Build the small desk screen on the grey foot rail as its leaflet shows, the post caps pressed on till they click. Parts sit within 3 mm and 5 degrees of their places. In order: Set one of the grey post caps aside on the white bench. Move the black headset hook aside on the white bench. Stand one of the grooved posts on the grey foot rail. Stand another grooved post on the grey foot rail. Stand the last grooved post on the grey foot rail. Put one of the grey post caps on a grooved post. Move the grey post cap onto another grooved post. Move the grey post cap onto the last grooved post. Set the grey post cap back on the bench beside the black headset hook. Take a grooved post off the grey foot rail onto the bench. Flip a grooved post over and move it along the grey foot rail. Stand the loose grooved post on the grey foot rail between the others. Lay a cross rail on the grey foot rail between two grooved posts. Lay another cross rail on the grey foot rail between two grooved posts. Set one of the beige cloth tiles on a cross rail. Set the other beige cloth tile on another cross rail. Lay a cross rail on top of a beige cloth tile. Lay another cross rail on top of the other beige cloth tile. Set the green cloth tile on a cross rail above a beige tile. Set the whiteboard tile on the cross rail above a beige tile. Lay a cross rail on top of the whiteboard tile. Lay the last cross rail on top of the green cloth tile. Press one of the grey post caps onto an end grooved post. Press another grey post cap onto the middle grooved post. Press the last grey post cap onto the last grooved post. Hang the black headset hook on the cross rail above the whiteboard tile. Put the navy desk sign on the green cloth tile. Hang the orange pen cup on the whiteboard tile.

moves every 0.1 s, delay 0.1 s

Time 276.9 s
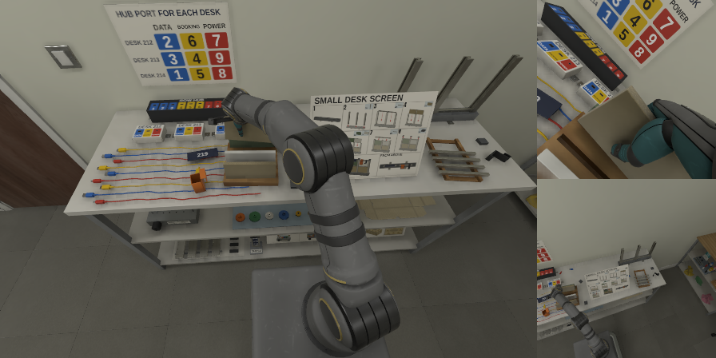C554 R480632398500600502498498600008t513528604i517548606m504549605e522566307

R530432497506499501500
R532432498507499501500
R535432499507499501500
R537434500508499501500
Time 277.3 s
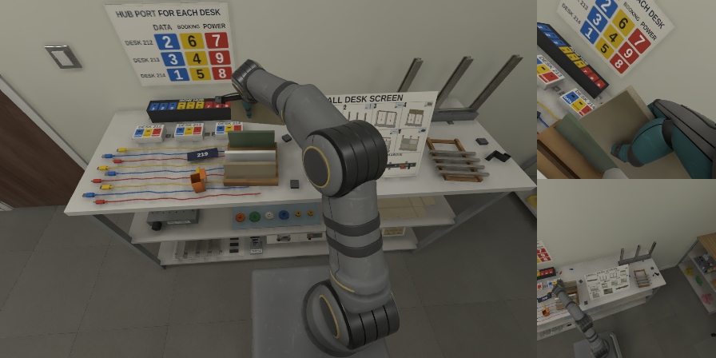C554 R490609398498600509498491600008t513528604i517548606m504549605e530556298

R540435501509499501500
R544439503510499501500
R548445504510499502500
R548458505510499502500
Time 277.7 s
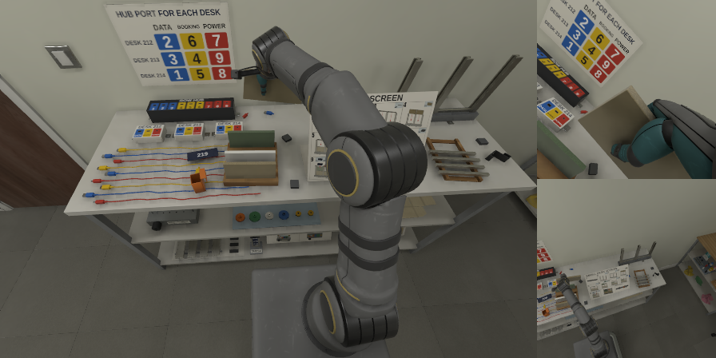C554 R502590399496598519497481598008t513528604i517548606m504549605e535551291

R545471506509499503500
R532484505
R519492503504500501500
hold
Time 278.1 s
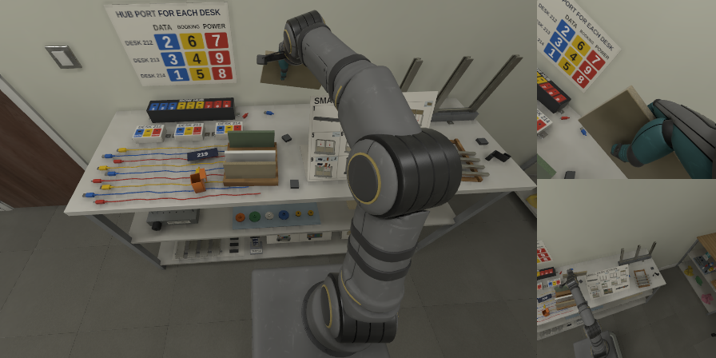C554 R513583401493596526496473596008t513528604i517548606m504549605e539549288

R503499500
hold
hold
hold
B501497500
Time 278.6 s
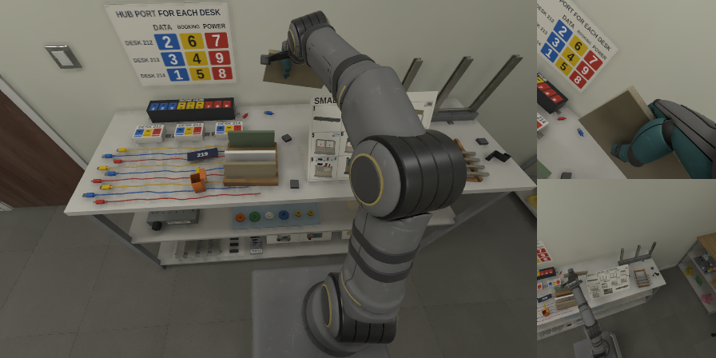C554 R514583401494596527497472596008t513528604i517548606m504549605e539549287

B504490500
B506482500
B509474500
Rt500508498m500498500 B511467500
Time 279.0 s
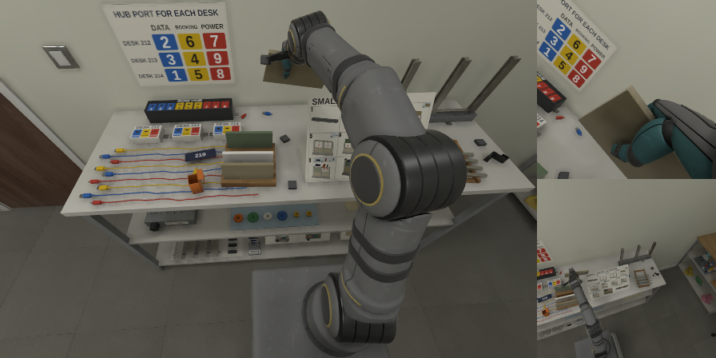C554 R514583401494596527497473596008t513528604i517548606m504549605e541549288

B514461501
B516455501
B518449500
B520443500
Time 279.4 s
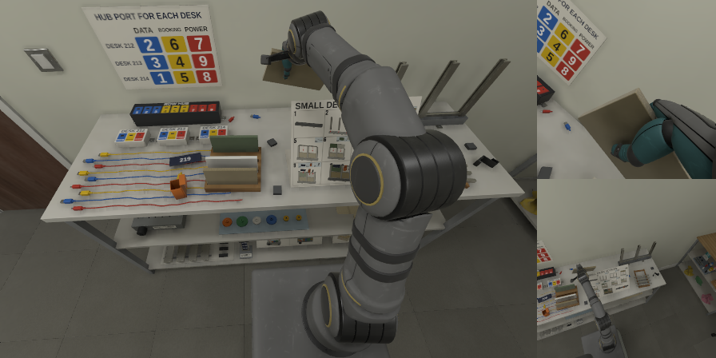C554 R514583401494596527497472596008t512528604i517549606m504549606e542549288

B522439500
B523435501
B524433501
B524431500
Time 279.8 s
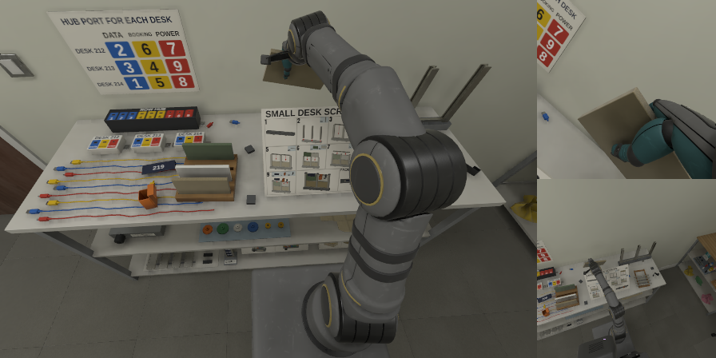C554 R514583401494596527497473596008t512528604i517549606m504549606e543549288

B525429500
B525428501
B525429501
B525431500
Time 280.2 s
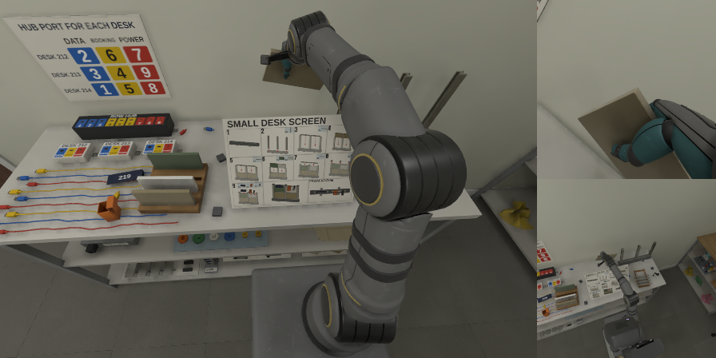C554 R514583401494596527497473596008t512528604i517549606m504549606e543549288

B524433500
B523436500
B521439501
B520444501
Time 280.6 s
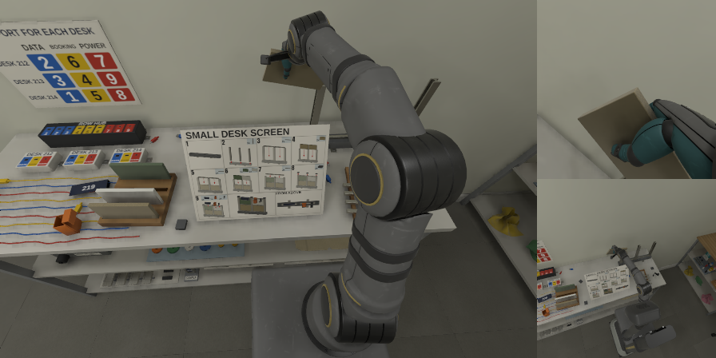C554 R514583401494596527497473596008t512528604i517549606m504549606e539549287

B518449500
B516455500
B514461500
B511468500
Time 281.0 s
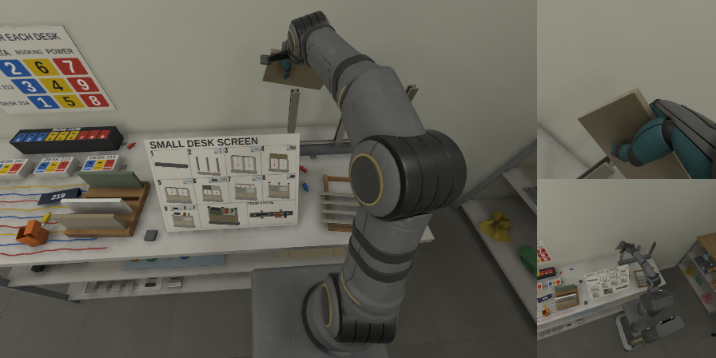C554 R514583401494596527497473596008t512528604i517549606m504549606e539549287

B509475500
B506482500
B503490500
hold
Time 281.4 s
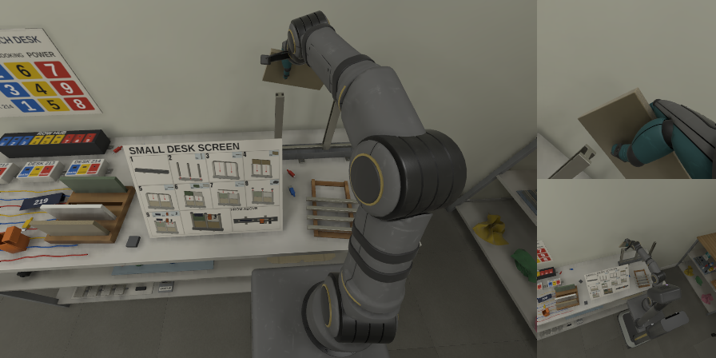C554 R514583401493596527497473596008t512528604i517549606m504549606e539549287

hold
hold
hold
hold
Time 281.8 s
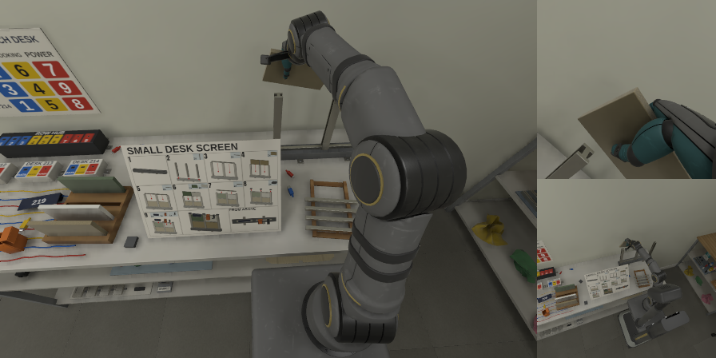C554 R514583401494596527497473596008t512528604i517549606m504549606e539549287

R515502503501500501500
R528505505502500501500
R538511507504499502500
R538515506505499503500
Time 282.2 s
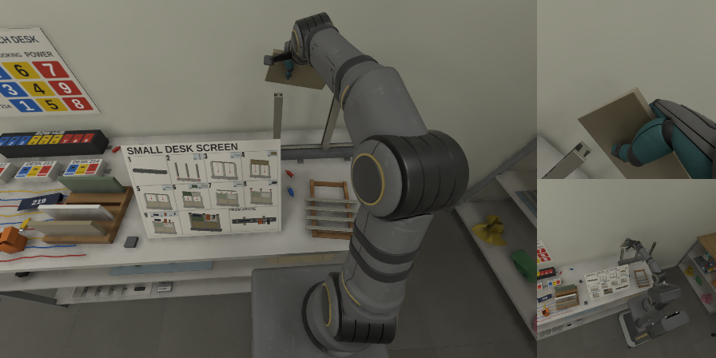C554 R519584402493596528497471596008t512528604i517549606m504549606e541549287

R527514504
R516509502t502508497i500495498m500497498
hold
hold
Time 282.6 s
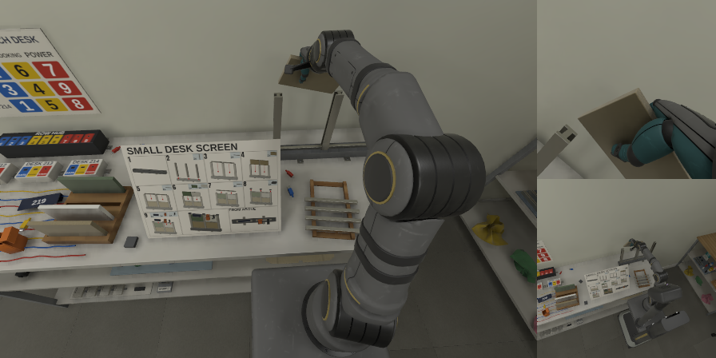C554 R526588403490594532497468595008t513528604i518549605m504549606e543549286

hold
hold
R500502500502500496500
R499505500505500491500
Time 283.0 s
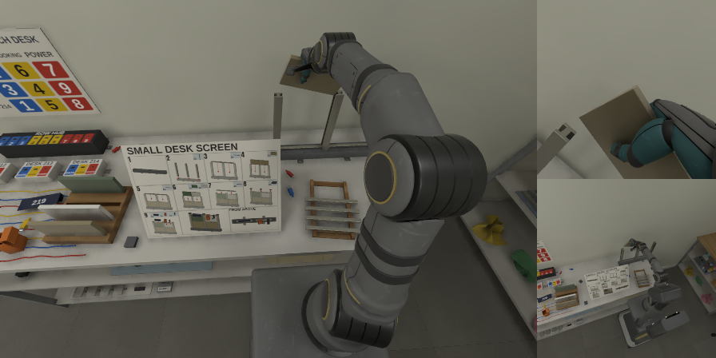C554 R527588403490594532497468595008t514528604i518549605m504549605e543549286

R498507499507501488500
R498507499507501487500
R499508499506500490500
R500509499t500507498
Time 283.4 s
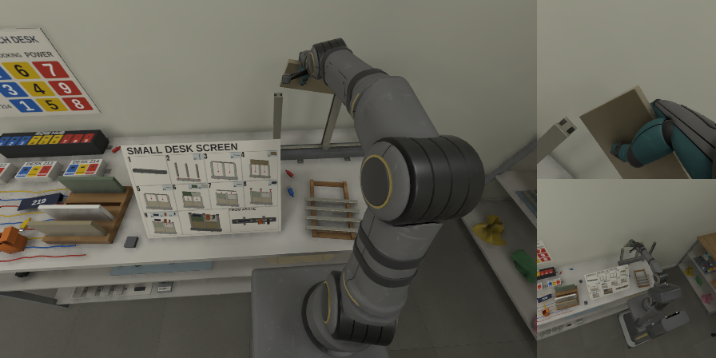C554 R526590403500593537494463593008t514528604i518549605m504549605e541548284

R503508500502500497500
R504507500501500498500
R504507500500500497500
R501508500500500494500
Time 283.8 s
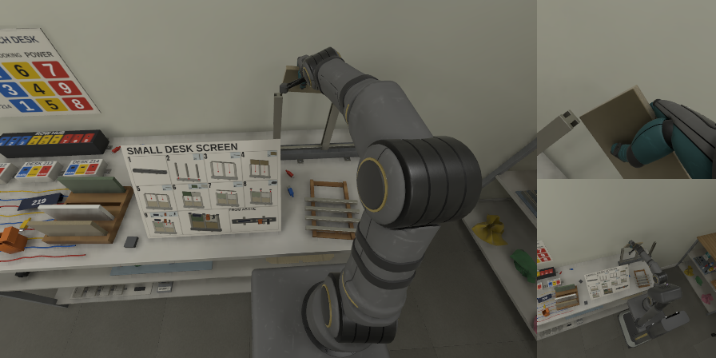C554 R527592403505591541492460591008t514528604i518549605m504549605e540548284

R499507499500500494500
R498506497500500494500
R499504496499500496500
R500502497496500497500
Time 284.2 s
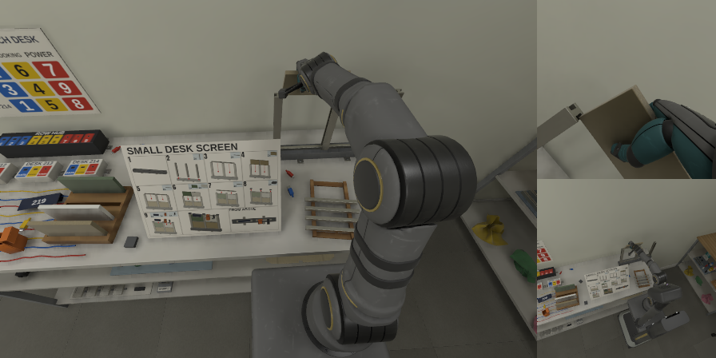C554 R527595403511591541489461591008t513528604i518549605m504549605e539548283

R500500500492500498500
R500500504487500499500
R500499507484500499500
R499499508482500499500
